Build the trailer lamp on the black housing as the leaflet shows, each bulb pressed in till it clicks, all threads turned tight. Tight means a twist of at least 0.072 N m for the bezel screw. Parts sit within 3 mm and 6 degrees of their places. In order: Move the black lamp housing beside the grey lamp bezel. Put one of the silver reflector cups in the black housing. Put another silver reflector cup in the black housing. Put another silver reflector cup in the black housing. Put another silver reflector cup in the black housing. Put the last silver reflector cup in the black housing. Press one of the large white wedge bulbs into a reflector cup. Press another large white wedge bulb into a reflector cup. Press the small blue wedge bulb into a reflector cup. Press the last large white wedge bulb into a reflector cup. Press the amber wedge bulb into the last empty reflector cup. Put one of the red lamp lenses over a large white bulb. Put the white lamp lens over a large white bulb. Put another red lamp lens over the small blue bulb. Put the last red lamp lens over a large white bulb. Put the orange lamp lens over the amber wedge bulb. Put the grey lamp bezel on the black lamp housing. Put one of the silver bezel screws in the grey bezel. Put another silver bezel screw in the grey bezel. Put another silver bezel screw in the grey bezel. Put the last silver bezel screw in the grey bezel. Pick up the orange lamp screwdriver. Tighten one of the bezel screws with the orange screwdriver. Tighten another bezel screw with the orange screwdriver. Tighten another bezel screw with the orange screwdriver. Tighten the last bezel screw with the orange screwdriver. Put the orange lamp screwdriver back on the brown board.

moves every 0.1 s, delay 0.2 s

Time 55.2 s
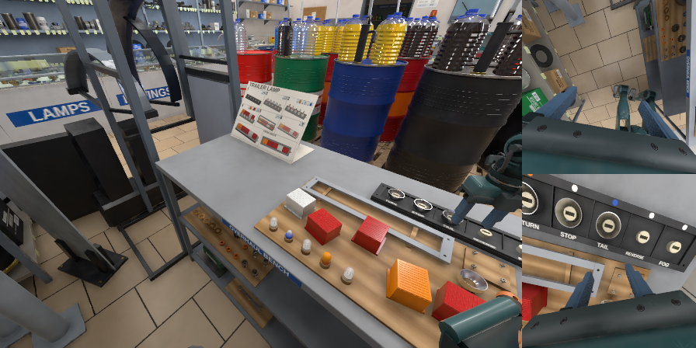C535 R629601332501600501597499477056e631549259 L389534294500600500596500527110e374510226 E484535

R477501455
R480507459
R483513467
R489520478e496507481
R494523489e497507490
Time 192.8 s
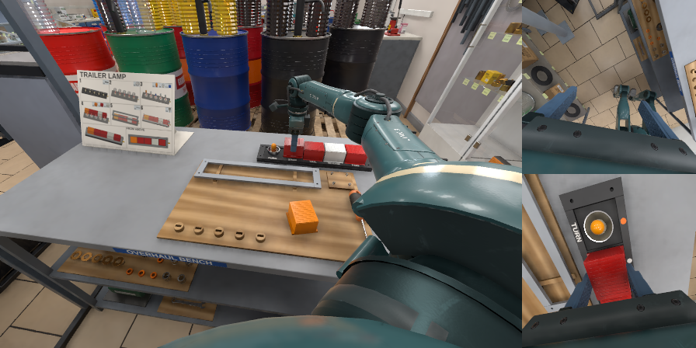C540 R531605417500600500515500599057e556546346 L372533243500600500577500564110e386508175 E460540

R499502500503500495500
R501502500
R499502499500500499500
R497502498
R497501498499500501500
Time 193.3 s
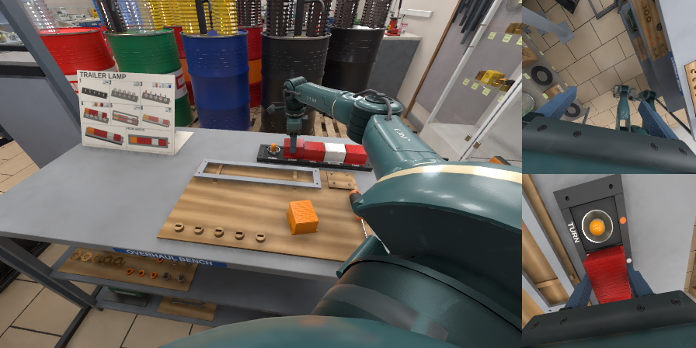C540 R531607417506600503515496599057e557546346 L372533243500600500577500564110e386508175 E460540

R499501499499500503500
R499502499498500504500
R500503499497500505500
R500504500
R500504500
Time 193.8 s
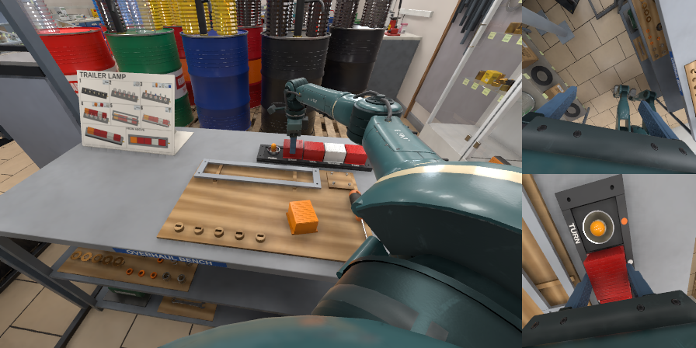C540 R531608417501600501515499599057e557546346 L372533243500600500577500564110e386508175 E460540

R500503500
hold
hold
R500503500500500500513
hold
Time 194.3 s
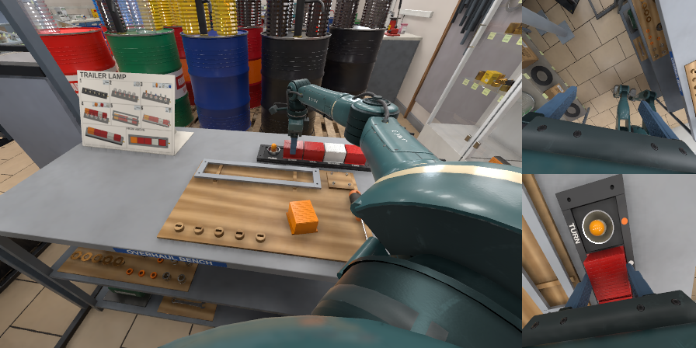C540 R531608417500600500515500599057e556547347 L372533243500600500577500564110e386508175 E460540

hold
hold
hold
hold
R500492500
R500483499
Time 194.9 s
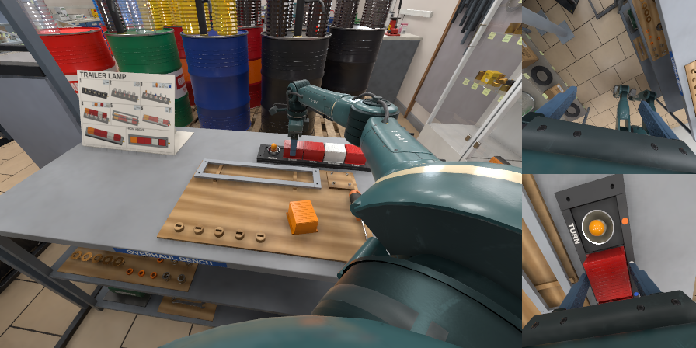C540 R531609417500600500515500599070e556547346 L372533243500600500577500564110e386508175 E460540

R500473496500502500500
R500468492500504500500
R499474482500508500500
R499484472500513500500
R499493464500517500500
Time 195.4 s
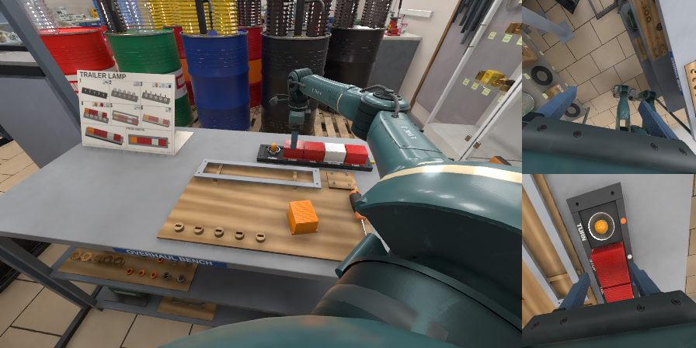C540 R531596413501600500521500598070e563542345 L372533243500600500577500564110e386508175 E460540

R499498460499519500500
R499500459499519501500
R498500459499519501500
R498500459500519501500
R498500459500519500500
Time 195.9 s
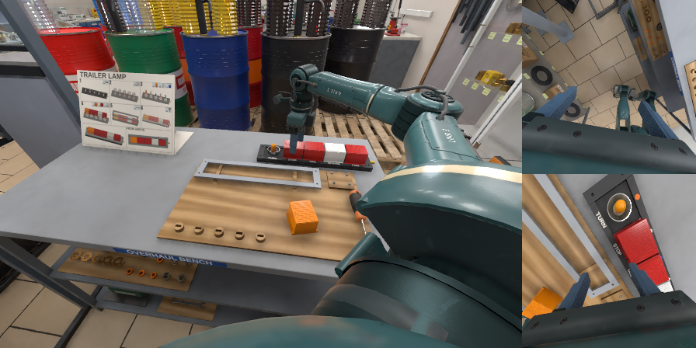C540 R531594394500600500549500587070e581542337 L372533243500600500577500564110e386508175 E460540

R498500458499520500500
R498501458499520501500
R498501459499519501500
R499500459499519501500
R498500459499519500500
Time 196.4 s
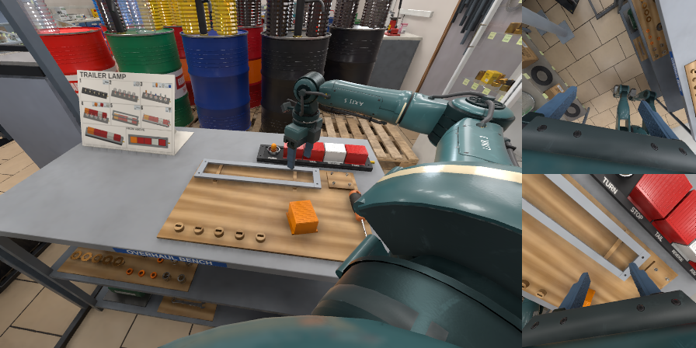C540 R530594372500600500576500565070e592541329 L372533243500600500577500564110e386508175 E460540

R498500459500519500500
R498500459500519500500
R499500460499519501500
R498503462499518501500
R498507465499516500500
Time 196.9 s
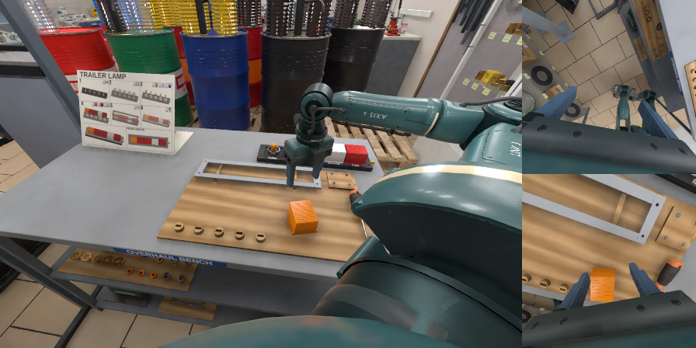C540 R529594350500600500594500534070e600539322 L372533243500600500577500564110e386508175 E460540

R499514475499511500500
R500519485500507500500
R500517493
R500510498
R500504500
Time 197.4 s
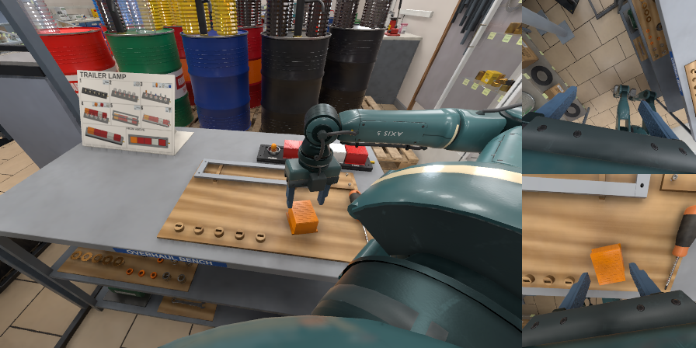C540 R529600336500600500599500513070e601539319 L372533243500600500577500564110e386508175 E460540

hold
hold
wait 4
R499501500
R499503501
R500507501
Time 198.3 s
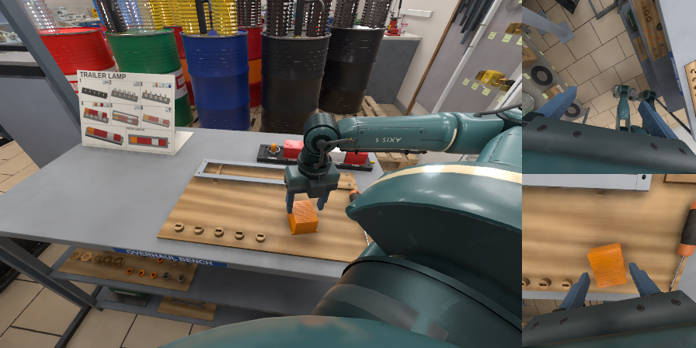C540 R528602336500600500599500513070e601539320 L372533243500600500577500564110e386508175 E460540

R500510500
R500513500
R500514500
R499510500
R500506500
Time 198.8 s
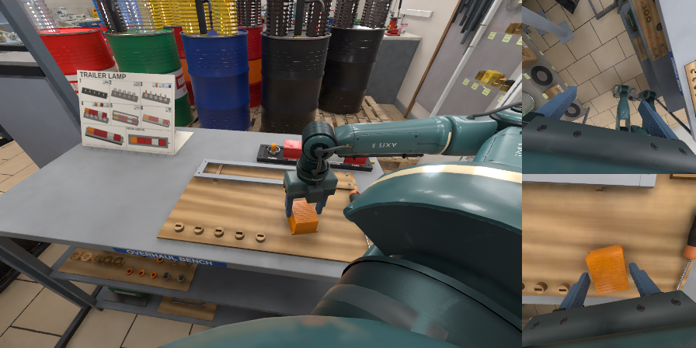C540 R528608336500600500599500513070e601540320 L372533243500600500577500564110e386508175 E460540

hold
R500501500
hold
R500500500500500500460
R500500500500500500460
R500500500500500500460
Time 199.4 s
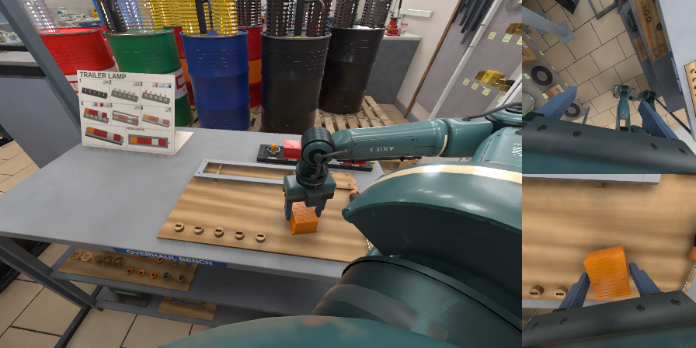C540 R528609336500600500599500513068e600540321 L372533243500600500577500564110e386508175 E460540

R500500500500500500460
R500500500500500500490
R500500500500500500490
R500500500500500500490
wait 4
R500497500
R500493500
R500484500
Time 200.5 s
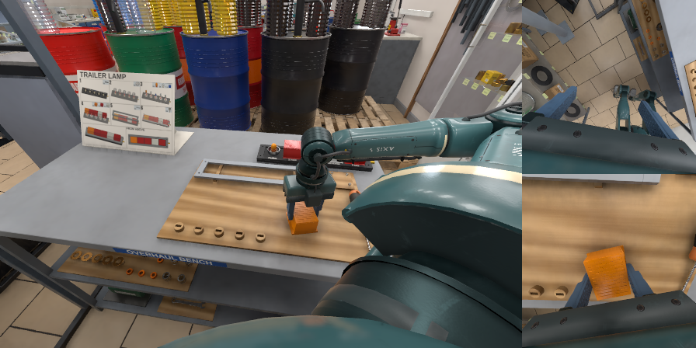C540 R528609336500600500599500513057e600540321 L372533243500600500577500564110e386508175 E460540

R500475500
R500468500
R500466500
R500473500
R500483500
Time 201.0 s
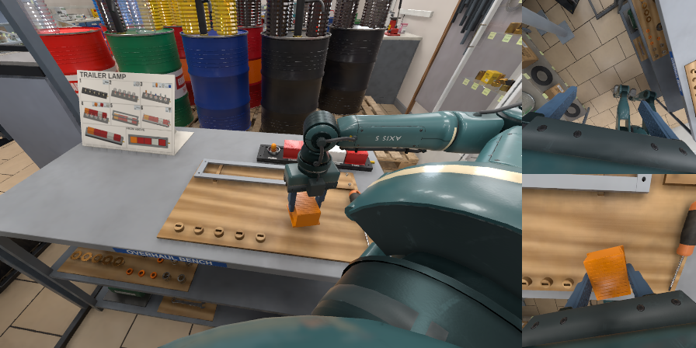C540 R528597336500600500599500513057e602539319 L372533243500600500577500564110e386508175 E460540

R500492500
hold
hold
hold
B500500505
